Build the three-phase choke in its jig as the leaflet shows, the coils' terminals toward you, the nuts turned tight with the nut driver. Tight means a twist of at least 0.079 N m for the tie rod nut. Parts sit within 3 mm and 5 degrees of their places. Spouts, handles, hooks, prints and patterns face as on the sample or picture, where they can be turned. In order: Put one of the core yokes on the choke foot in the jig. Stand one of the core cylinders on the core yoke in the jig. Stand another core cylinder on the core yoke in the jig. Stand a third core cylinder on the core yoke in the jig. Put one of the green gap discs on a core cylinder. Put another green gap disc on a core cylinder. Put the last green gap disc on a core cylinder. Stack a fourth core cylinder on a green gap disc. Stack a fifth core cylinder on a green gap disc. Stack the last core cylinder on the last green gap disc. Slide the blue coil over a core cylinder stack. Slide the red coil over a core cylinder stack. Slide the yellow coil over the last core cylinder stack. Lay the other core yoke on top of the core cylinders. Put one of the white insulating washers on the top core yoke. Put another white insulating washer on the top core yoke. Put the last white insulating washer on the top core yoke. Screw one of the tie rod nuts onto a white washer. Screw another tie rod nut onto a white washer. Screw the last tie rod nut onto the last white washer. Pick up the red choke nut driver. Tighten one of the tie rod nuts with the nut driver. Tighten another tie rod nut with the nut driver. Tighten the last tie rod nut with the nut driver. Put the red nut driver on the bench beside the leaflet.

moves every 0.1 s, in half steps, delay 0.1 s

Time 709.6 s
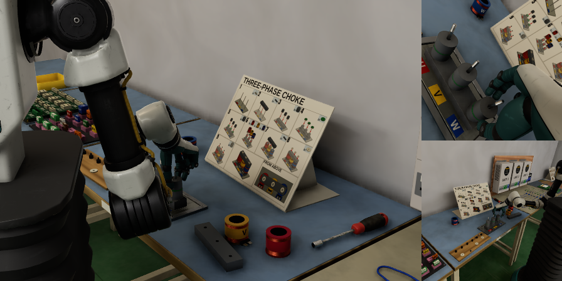C520 R476642571501600502541498591040t515519624i523574625m507574625r490540565l478539559e466608469

R498480501t500485500i500515500m500515500
R496460502i500514500
R495434502500498500500t500491500
R489416505
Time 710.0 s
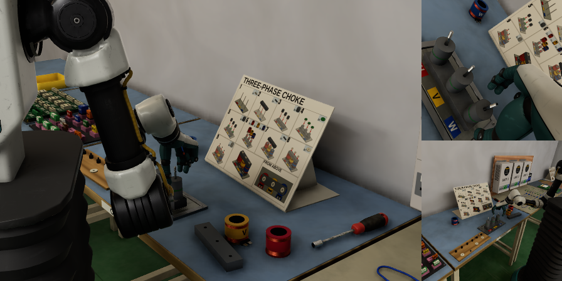C520 R476637571501600502541498591067t515506624i523588625m507588625r490540566l478539559e467608469

R470410516500494500500
R450420525498492501500
R450438525498492501500
R460458518500494500500
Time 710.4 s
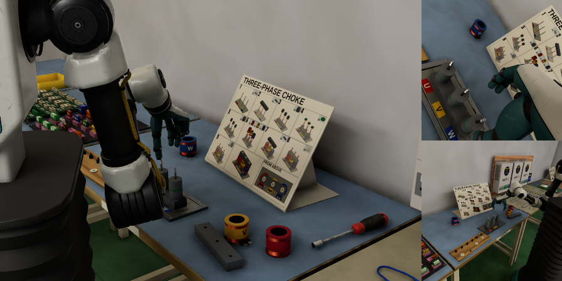C520 R469620575501600502537498593070t515504624i523589625m507589625r490540566l478539559e463608478

R480480509500496500500
R495492502
hold
hold
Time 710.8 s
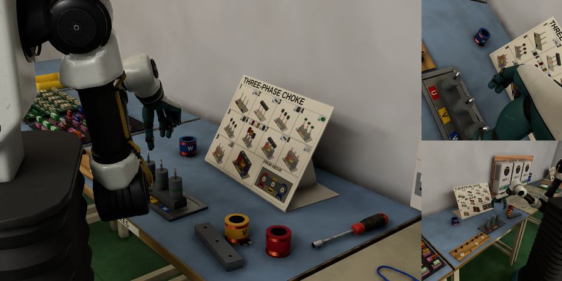C520 R466616577501600502534498594070t515504624i523589625m507589625r490540566l478539559e456608484

hold
B505501500
B514502500
B525502499
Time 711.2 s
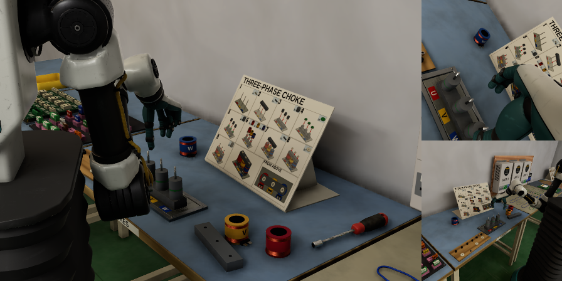C520 R466616577500600502534498594070t515504624i523589625m507589625r490540566l478539559e456608484

B534503499
R496502511 B540504499
B544505500
B545505500
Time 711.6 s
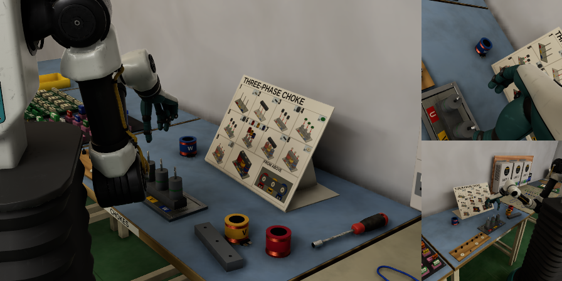C520 R462617593500600502535498594070t515504624i523589625m507589625r490540566l478539559e453608497

B544505499
B540505499
B534504499
B526503500
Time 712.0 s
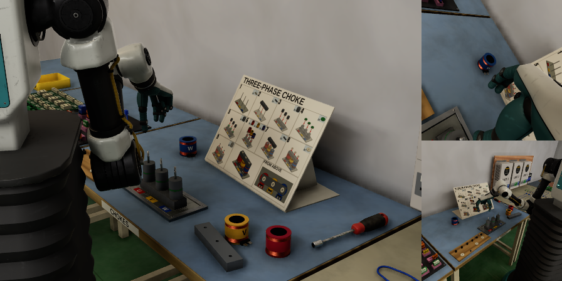C520 R458617610501600501535498594070t515504624i523589625m507589625r490540566l478539559e449608515

B515501500
B506500500
hold
hold
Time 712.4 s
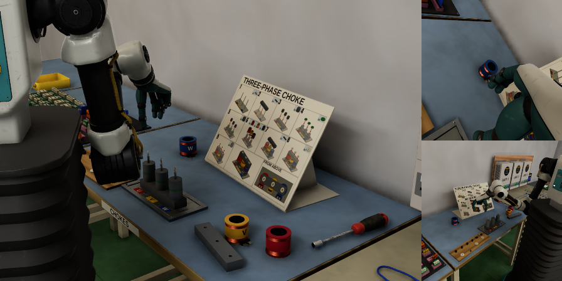C520 R457616615500600502535498594070t515504624i523589625m507589625r490540566l478539559e448608522

hold
hold
hold
hold
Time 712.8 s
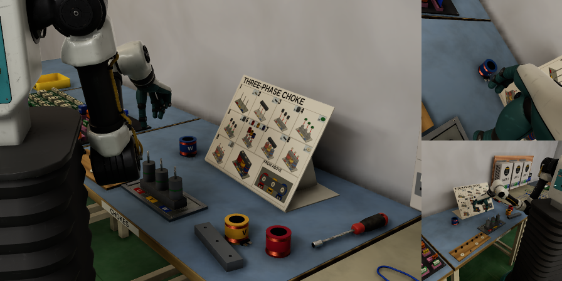C520 R457616615501600502535498594070t515504624i523589625m507589625r490540566l478539559e447608522

hold
hold
R500496500
R504498514500498500500
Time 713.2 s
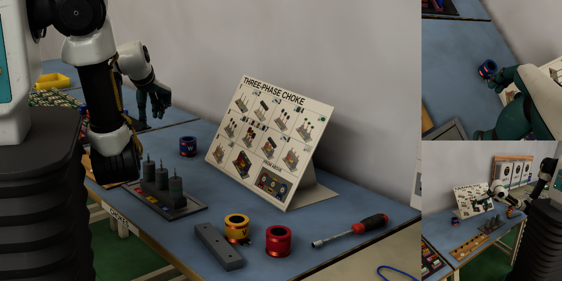C520 R457616615500600502535498594070t515504624i523589625m507589625r490540566l478539559e447608523

R512500532500496500500
R525506555500494500500
R534516570500494500500
R538524579500494500500
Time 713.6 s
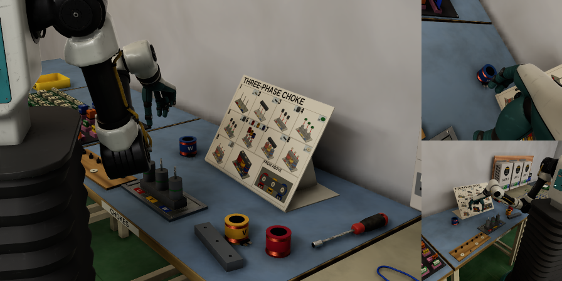C520 R461618624500600501532499595070t515504624i523589625m507589625r490540566l478539559e452606527

R537532582500492500500
R538536584500492500500
R537540582500494500500
R537544582500494500500
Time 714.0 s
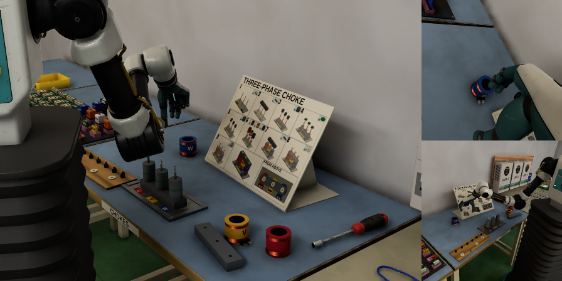C520 R471626643500600500527500596070t515504624i523589625m507589625r490540566l478539559e459599543

R536548578502494499500
R533548568502494499500
R530546561502494499500
R521536546502494499500
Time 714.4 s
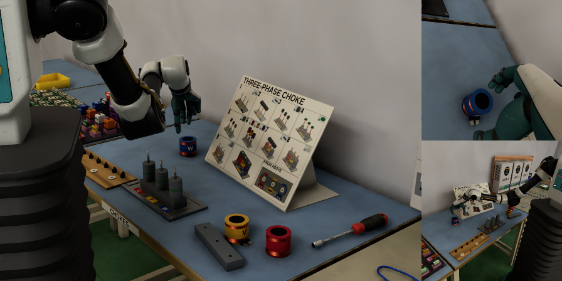C520 R477636657499600500523501597070t515504624i523589625m507589625r490540566l478539559e458594553

R511524528
R502512510
hold
hold
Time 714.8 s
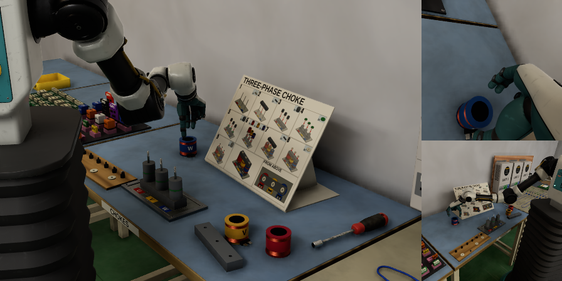C520 R480641662500600500521500598070t515504624i523589625m507589625r490540566l478539559e457588560

hold
R500512500
R500528500499500498500
R499536498
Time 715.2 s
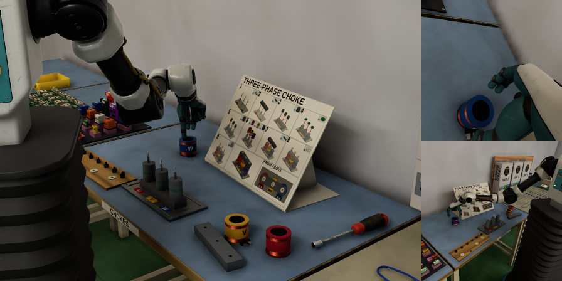C520 R480644662500600500521500598070t515504624i523589625m507589625r490540566l478539559e456588561

R499532498
R499524498
R497514497
hold
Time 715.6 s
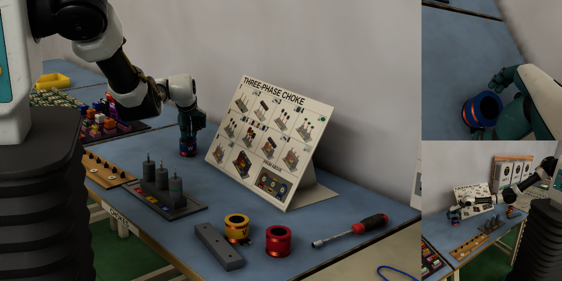C520 R480650663500600500521500598070t515504624i523589625m507589625r490540566l478539559e455587563

R498500496
hold
hold
R499494498
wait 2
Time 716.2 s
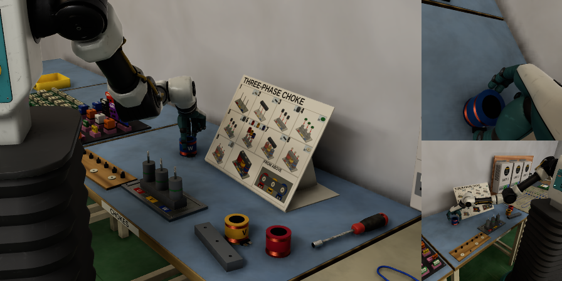C520 R480651662500600500521500598070t515504624i523589625m507589625r490540566l478539559e455587563

R498492496
hold
hold
hold
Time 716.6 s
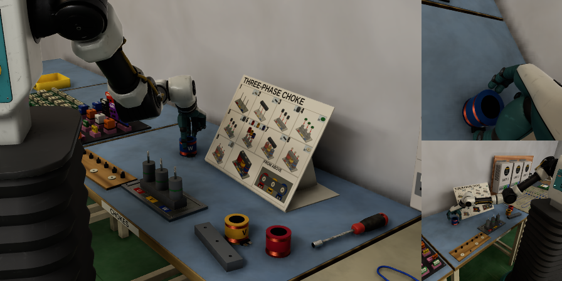C520 R480650662500600500521500598070t515504624i523589625m507589625r490540566l478539559e455587562

Rt500507500i500494500m499495500
hold
Rt500507500i500494500m500495500
Rt500505500i500495500m500495500
Rt500505500i500495500m500495500
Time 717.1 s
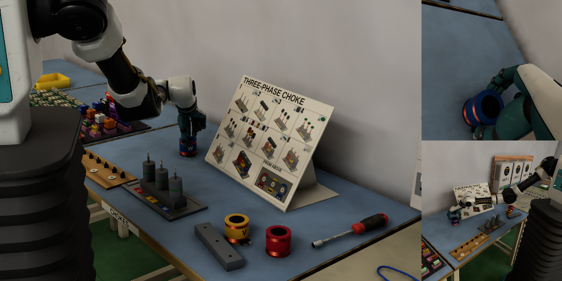C520 R480650662500600500521500598057t515511624i523583625m506584625r490540566l478539559e455587562

Rt500504500i500495500m500495500
Rt500499500i500495500m500495500
Ri500501500m500495500
Rt500505500i500499500m500498500
Rt501514499i500494500m500495499r500500498l501500498
Rt502522497i499489499m500491497r500500497
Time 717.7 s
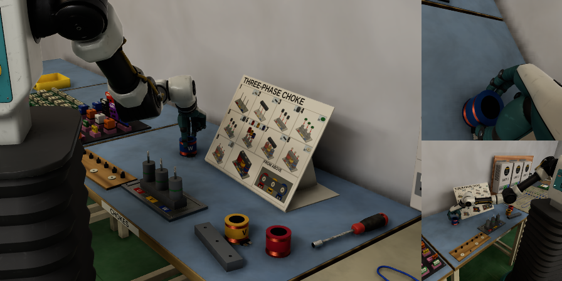C520 R480650663500600500521500598050t515513624i524579625m506578626r490540566l478539559e455587562

Rt502523496i499489499m500489497r500500497l501500497
Rt502524496i499487498m500487497r500500497
Rm500487497r500500497l501500498
Rr500500497l500500498
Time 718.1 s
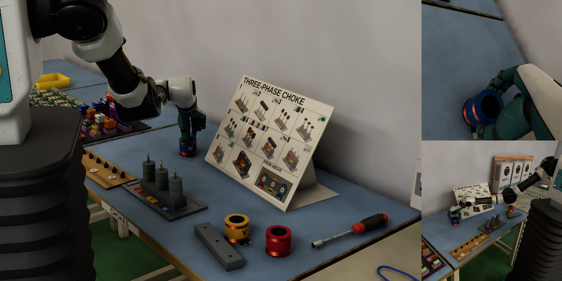C520 R480650662500600500521500598047t515515624i524578626m506577625r490540562l479539556e455587562

Rt502524495r500500497l500500498
hold
Rr500501497l500501498
hold
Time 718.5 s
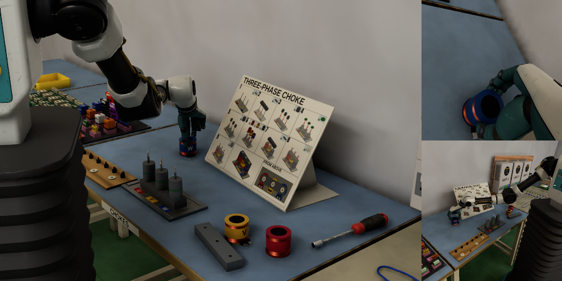C520 R480650662500600500521500598047t515516624i524578626m506577625r490540558l479540553e455587562

hold
Rr500501499l500501499
R498498496
hold
Rr499501499l500501499
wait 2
R498482496
R498464496
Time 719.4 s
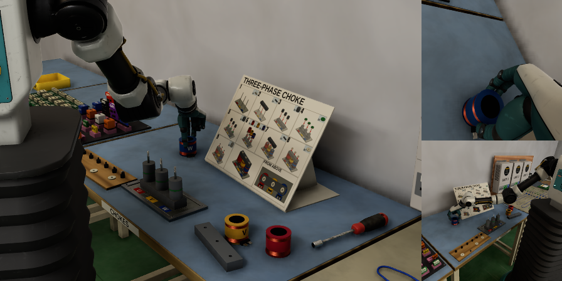C520 R480650662500600500521500598047t515516624i524578626m506577625r490542556l478542551e455587562

R497444499502504499500
R496434495500508500500
R494442487500520500500
R494452483502532499500
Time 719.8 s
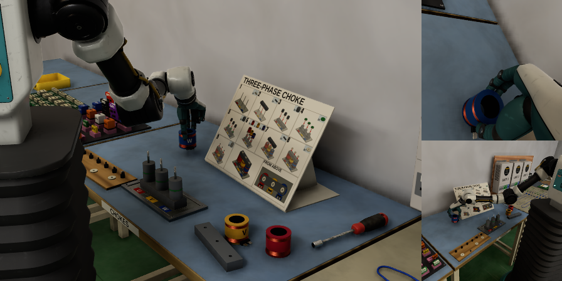C520 R480642662500600500523500597047t515516624i524578626m506577626r490542556l478542551e456589560

R490460478500538500500
R490458478500538500500
R491456476500538500500
R489458472500538500500
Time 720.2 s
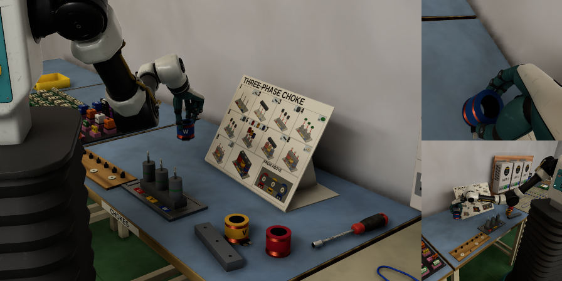C520 R479634658500600500547500588047t515516624i524578626m506577626r490542556l478542551e454592557

R489456470500538500500
R489456470500538500500
R489456470500538500500
R489456470500538500500
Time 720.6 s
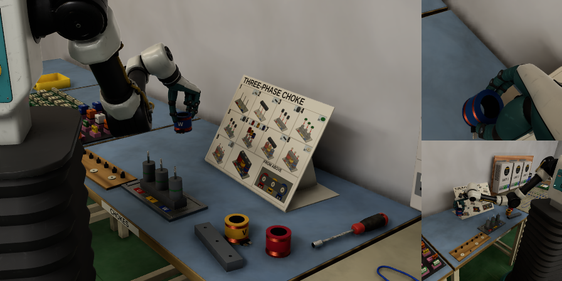C520 R477625652500600500572500569047t515516624i524578626m506577626r490542556l478542551e449594556

R489458470499538498500
R489460472499538498500
R489462472498538501500
R490466474498536501500
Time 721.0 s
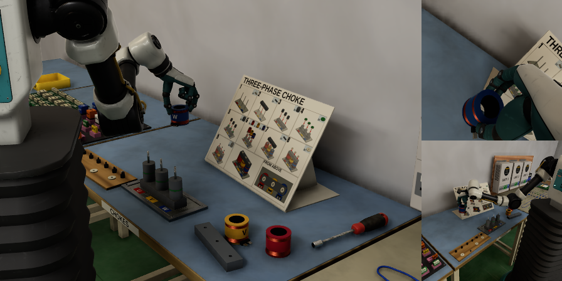C520 R475618646501600501587499550047t515516624i524578626m506577626r490542556l478542551e445593557

R490468474500536500500
R491472476500536500500
R491478480500534500500
R493482485499530498500
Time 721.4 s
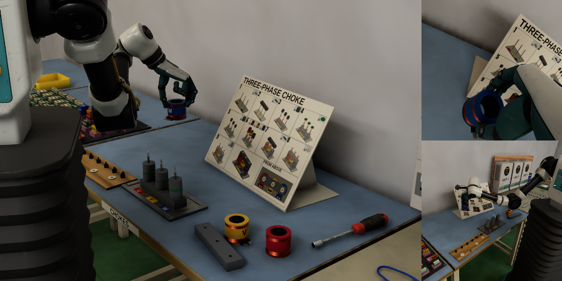C520 R473612641500600500598500522047t515516624i524578626m506577626r490542556l478542551e441591560

R496488491500518500500
hold
hold
hold
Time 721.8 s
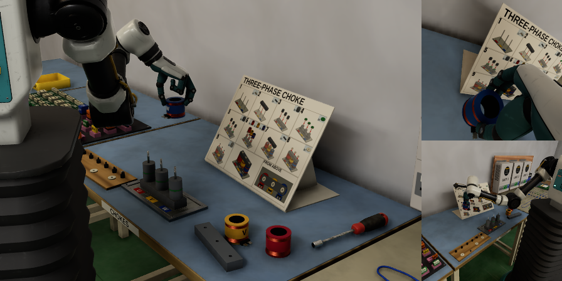C520 R473611640500600500599500511047t515516624i524578626m506577626r490542556l478542551e440590561

B497500500
B489500500
B477501500
R499490489500500500500 B465501500
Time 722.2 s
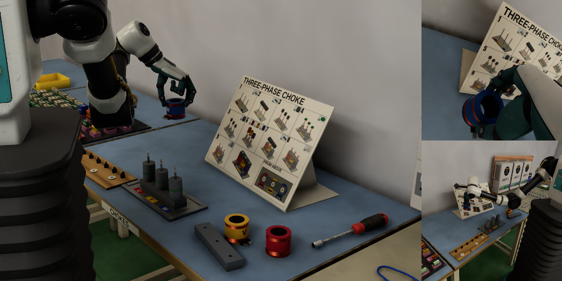C520 R473612636500600500599500511047t515516624i524578626m506577626r490542556l478542551e441590556

B454501499
B446501499
B439501499
B436501499
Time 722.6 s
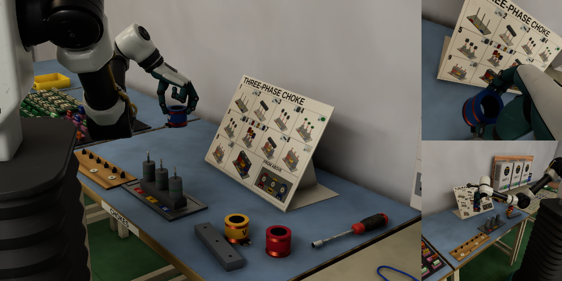C520 R476611612500600500599500511047t515516624i524578626m506577626r490542556l478542551e443591534

B435501499
B435502499
B439502500
B445501500
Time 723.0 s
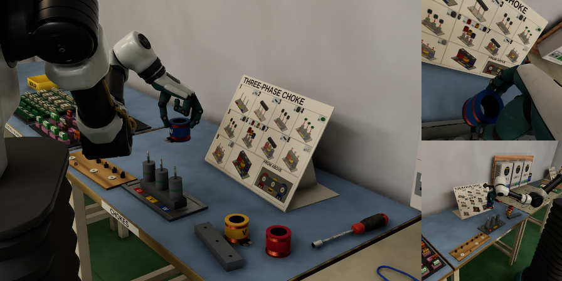C520 R478611588500600500599500511047t515516624i524578626m506577626r490542556l478542551e445590513

B452501499
B462501499
R498498505 B473500500
B485500500
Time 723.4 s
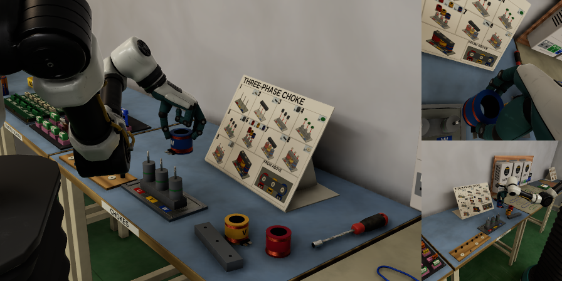C520 R480611568500600500599500511047t515516624i524578626m506577626r490542556l478542551e447590492

hold
hold
hold
hold
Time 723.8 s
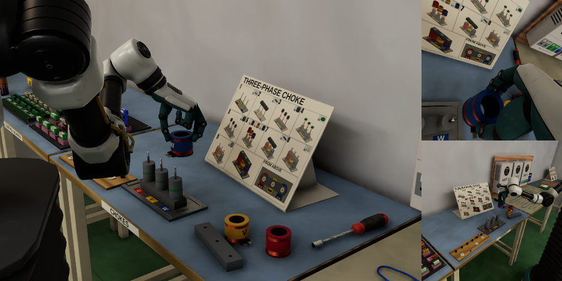C520 R480611567500600500599500511047t515516624i524578626m506577626r490542556l478542551e447590489

hold
hold
hold
hold
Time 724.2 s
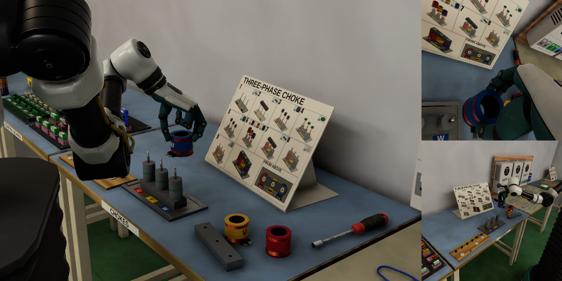C520 R480611566500600500599500511047t515516624i524578626m506577626r490542556l478542551e448590488

hold
R496510502
R496526502
R496534502
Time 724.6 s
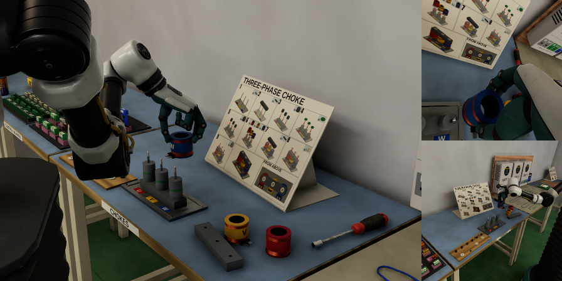C520 R480613567500600500599500511047t515516624i524578626m506577626r490542556l478542551e447590488

R499526503
R498514501502498499500
hold
hold
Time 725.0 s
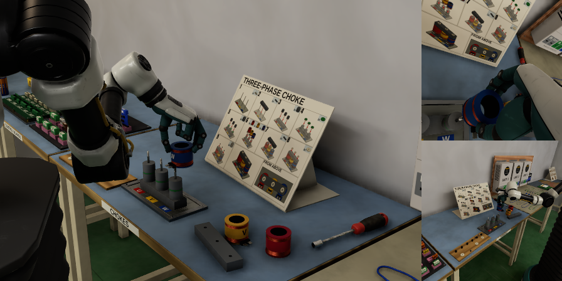C520 R480619568500600500599500511047t515516624i524578626m506577626r490542556l478542551e447591487

hold
Rm500489497r500501500
R496494500
R485498507
R475504513500502500500
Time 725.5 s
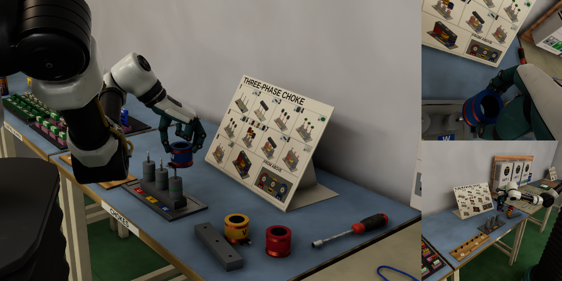C520 R479619568500600500599500511047t515516624i524578626m506577626r490543556l478542551e446591487

R475516513
R482524508
R490530502500500500500
R497530499
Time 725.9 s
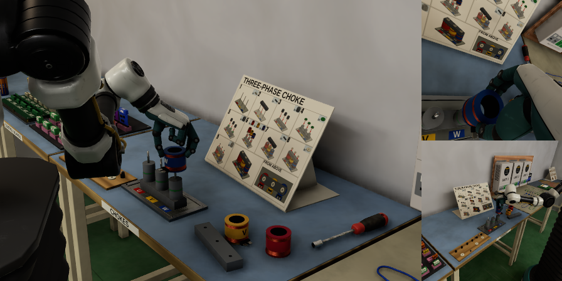C520 R475624571500600500599500511047t515516624i524578626m507577626r490543556l478542551e444590489

R498524496
R498518496
R499510498
R499506498
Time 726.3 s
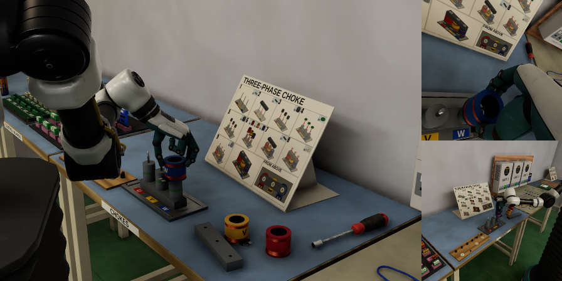C520 R475630571500600500599500511047t515516624i524578626m507577626r490543556l478542551e443590488

R499502498
R498502496
hold
hold
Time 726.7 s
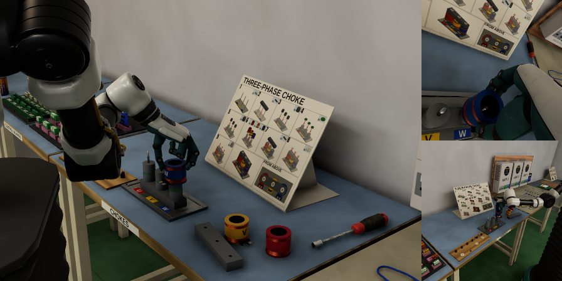C520 R476632571500600500599500510047t515516624i524578626m507577626r490543556l478542551e444591488

R497494499
hold
hold
R498502496
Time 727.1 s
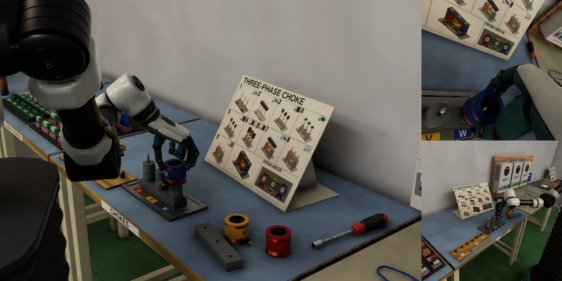C520 R475632571500600500599500511047t515516624i524578626m507577626r490543556l478542551e443591488

R498510496
R498518496
R499520498
R499522498
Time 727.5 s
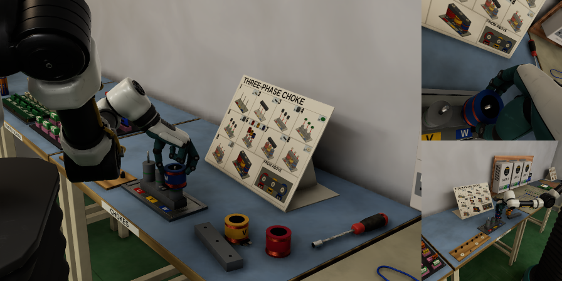C520 R475635571500600500599500511047t515516624i524578626m507577626r490543556l478542551e443591487

R497520499
R497518499
R498516496
R498514496i498487498
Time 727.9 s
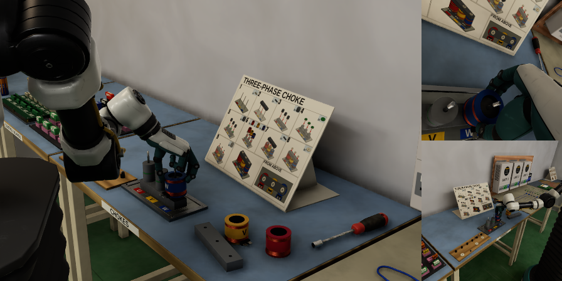C520 R475641571500600500599500510047t515516624i524578626m507577626r490543556l478542551e443591487

R498508496
R497500499
hold
hold
hold
